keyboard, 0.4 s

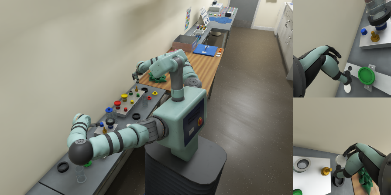R -78 847 1494, 0 100 1, -47 -1 88, 19, tips 14 17 91, 14 60 92, 5 38 53. L -348 851 871, 0 100 0, 52 0 -86, 31, tips 13 -9 94, 13 -69 94, 6 -37 62. Base. Camera 1764, 1 56 83, 100 -2 0

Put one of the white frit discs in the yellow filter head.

R> a39 r6 s88 q15 x15 L> x1 thumb -1 1 -3 index -1 -2 -3 middle -1 0 1
